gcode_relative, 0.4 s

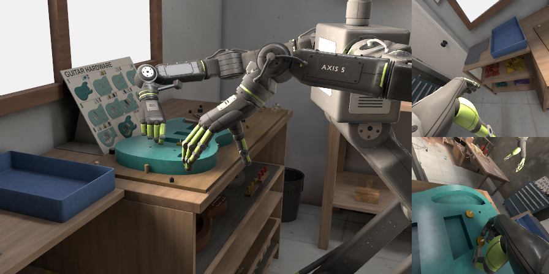R 577 -97 52, 0 0 -100, -27 96 0, 14, tips 17 27 106, 17 68 108, 6 44 74, -10 41 66, -21 39 59. L 419 421 184, 0 0 -100, -99 -11 0, 96, tips 15 12 123, 21 -106 124, 4 -106 125, -13 -107 122, -28 -104 102. Base. Camera 468 1281 496, -3 -96 -29, -100 3 1

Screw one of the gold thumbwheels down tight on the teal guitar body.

T1 G91 G1 X0.0 Y0.0 Z0.0 A0.0 B0.0 C0.0 S10.4
T1 M100 (thumb) 0.1 0.0 0.2
T1 M100 (index) 0.7 -4.5 0.5
